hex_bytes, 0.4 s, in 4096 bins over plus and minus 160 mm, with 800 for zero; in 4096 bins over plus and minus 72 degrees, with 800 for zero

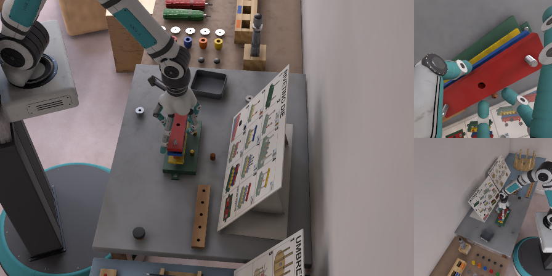R -86 1229 1021, 0 100 0, 100 0 -8, 58, tips 0 -38 146, 104 -34 136, 21 30 146, -21 30 146, -106 -34 135. Base. Camera 1346, 0 79 62, 100 0 0

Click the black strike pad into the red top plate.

7FD7FD751800800800A2F8008008008317F17CF8008008008008008007D37ED7DC800800800
